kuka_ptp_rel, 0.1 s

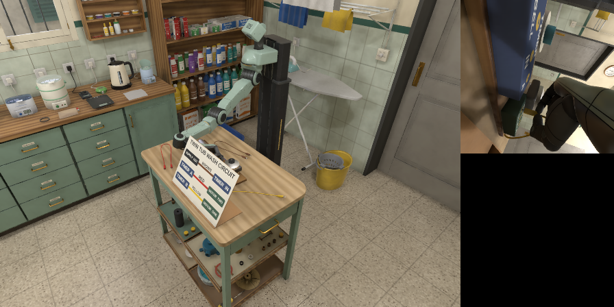R joints -25 65 30 77 -108 -163, 594 513 86, -8 93 -36, -100 -5 8, 0, tips 21 45 128, 25 65 129, 8 52 79, -13 50 71. Torso joints 451. Base. Camera 1126 1675 1077, -38 -72 -58, -88 47 -1

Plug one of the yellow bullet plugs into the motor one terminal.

SET_thumb({thumb_x 0.0, thumb_y 2.3, thumb_z -1.4})
SET_index({index_x 0.5, index_y -2.2, index_z -0.7})
SET_ring({ring_x 0.0, ring_y 0.4, ring_z -1.0})
